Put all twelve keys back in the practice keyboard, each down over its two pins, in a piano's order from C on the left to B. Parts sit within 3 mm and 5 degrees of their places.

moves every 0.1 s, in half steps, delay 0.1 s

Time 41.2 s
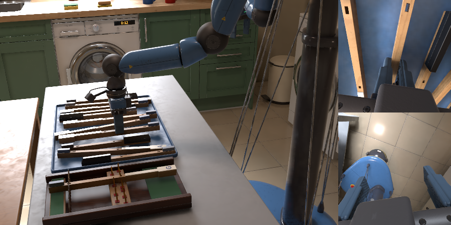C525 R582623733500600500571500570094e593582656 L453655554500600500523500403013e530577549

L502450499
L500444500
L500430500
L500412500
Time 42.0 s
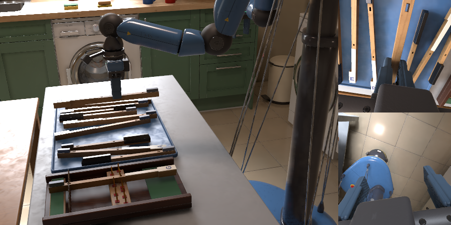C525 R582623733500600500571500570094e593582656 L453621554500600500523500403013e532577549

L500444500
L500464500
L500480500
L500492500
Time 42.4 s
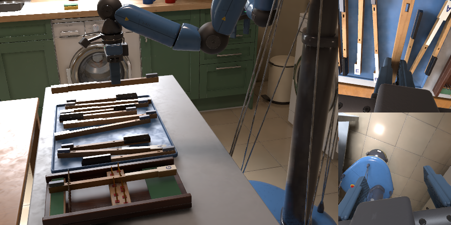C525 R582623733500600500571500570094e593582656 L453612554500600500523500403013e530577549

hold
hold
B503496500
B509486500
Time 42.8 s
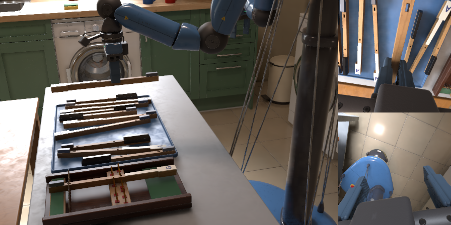C525 R582622733500600500571500570094e593582656 L453612554500600500523500403013e529576549

B515475500
B517469500
B515473500
B508485500
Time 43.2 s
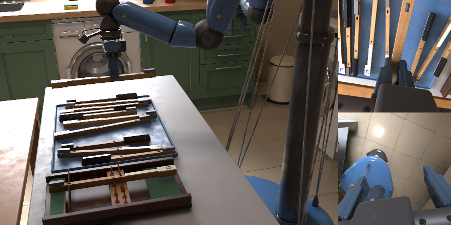C525 R579623748500600500571500570094e589582670 L450612569500600500523500403013e526576563

hold
hold
hold
hold
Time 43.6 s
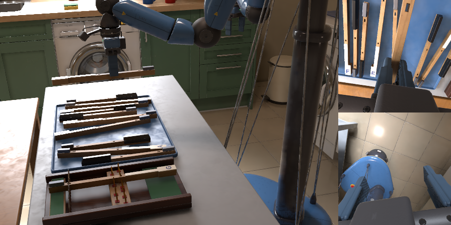C525 R579622747500600500571500570094e589582671 L450612568500600501523501403013e526576564

hold
hold
hold
hold
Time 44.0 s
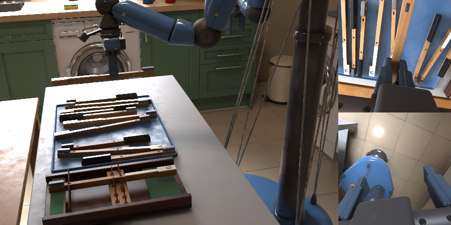C525 R579623749500600499572500570094e589582671 L449612570500600500523500403013e526576564

hold
hold
R500504500 L499506498
R499520503e500518500 L500516504e500518500
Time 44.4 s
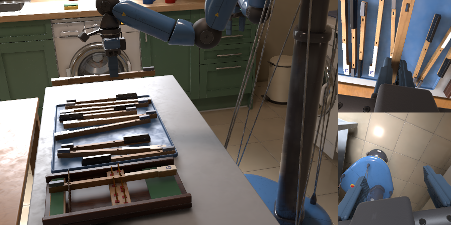C525 R579623747500600500571500570094e589582671 L450612568500600501523501403013e526576564

R500536504e500536500 L500530504e500536500
R501544502e500544500 L501542502e500544500
R500550500e501542497 L499550498e502542499
R501546497e501540497 L501548497e502540499
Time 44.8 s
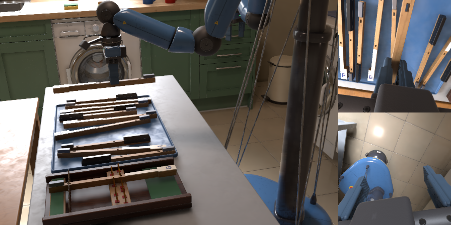C525 R579631748500600500571500570094e589588671 L450620569500600500523500403013e526583564

R501538497e500540500 L502540499e500540500
R500538500e500540500 L500538500e500540500
R500540500e500540500 L501538502e500540500
R500540500e500540500 L501538502e500540500
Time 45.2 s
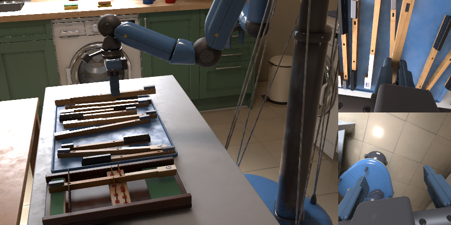C525 R579641748500600500571500570094e589597670 L450630569500600500523500403013e527592564

R500538500e500540500 L500538500e500540500
R500538500e500540500 L499536498e498540501
R500536500e501540502 L499534498e498540501
R500528500e499540503 L500528500e498540501
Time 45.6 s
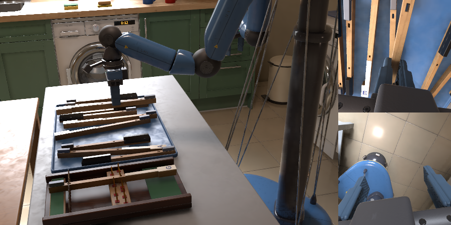C525 R579650748500600500571500570094e589609670 L450640569500600500523500403013e526603564

R500516500e499528503 L501516502e498528501
hold
hold
hold
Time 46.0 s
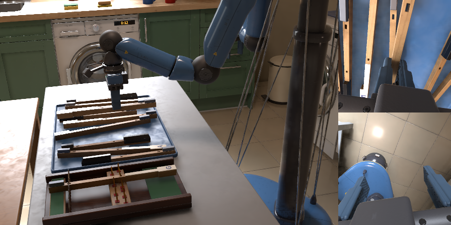C525 R579652748500600500571500570094e589612671 L450641569500600500523500403013e526606564

hold
L501500486500496500500
L502500470500492500500
L503500455500480500500
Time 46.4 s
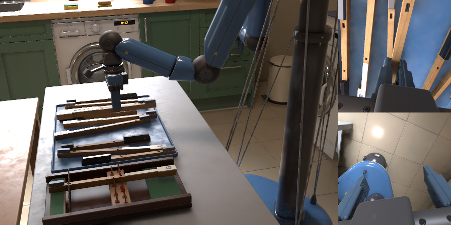C525 R579653748500600500571500570094e589612671 L450642566500600500526500404013e526606563

L503500443500466500500
L504500436498456501500
L504500432498450501500
L502500433500446500500
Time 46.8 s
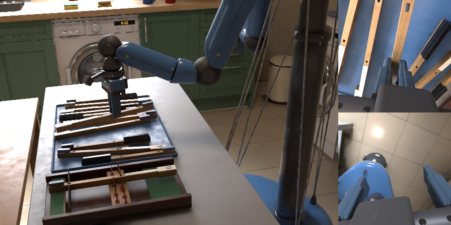C525 R579652748500600500571500570094e589612671 L451642552500600500555500417013e527607559

L502500437500446500500
L503502439498448501500
L503502439498448501500
L504500441500448500500
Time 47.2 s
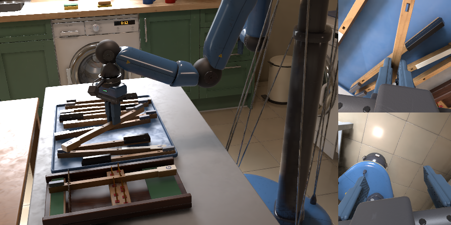C525 R579653748500600500571500570094e589612671 L451642538500600500584500446013e526606555

L503498443500448500500
L501498444500448500500
L502500446499448498500
L502500446497448499500
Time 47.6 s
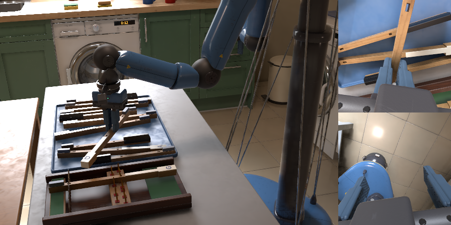C525 R579652748500600500571500570094e589612671 L452642525500600501599500485013e524605550

L502498446498448501500
L502498446500448500500
L502500446500448500500
L502500446498448501500
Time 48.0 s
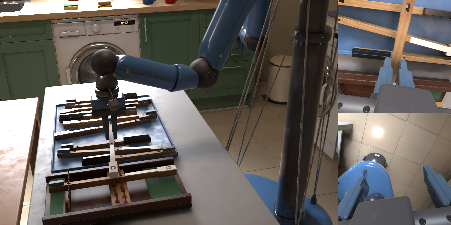C525 R579653748500600500571500570094e589612671 L452642513500600500597500525013e522603545

L502498446498448501500
L504498445500446500500
L504498445500446500500
L502498446500448500500
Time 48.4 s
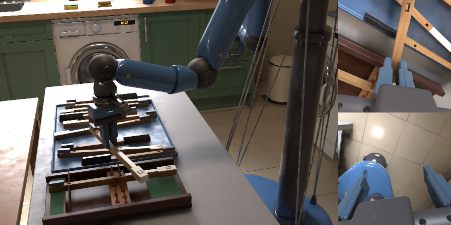C525 R579653748500600500571500570094e589612671 L453642501500600500578500563013e520601540

L501498444500448500500
L503500443500448500500
L503498443497448499500
L502498442497448499500
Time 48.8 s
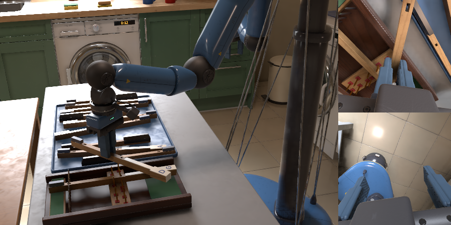C525 R579653748500600500571500570094e589612671 L453643490500600501551500586013e518599535

L503498439500448500500
L504498436500448500500
L503498435500448500500
L503500435498450501500
